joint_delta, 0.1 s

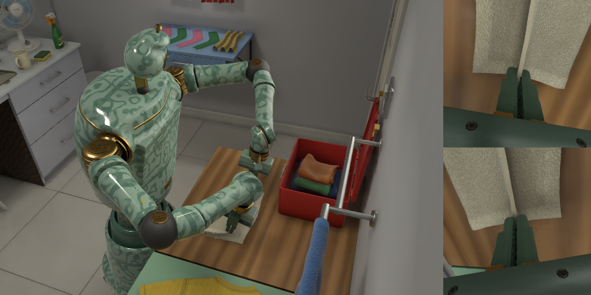R joints 101 38 -96 103 -114 106 -58, 459 -159 49, -27 2 -96, 96 -2 -27, 2. L joints 113 25 -112 103 -96 78 -41, 461 62 45, -17 -14 -98, -99 2 17, 3. Torso joints 212. Base. Camera 752 -948 1026, -29 74 -61, 94 34 -4

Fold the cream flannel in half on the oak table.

R493488495467487481488498 L496499491501456465528497 B500500500
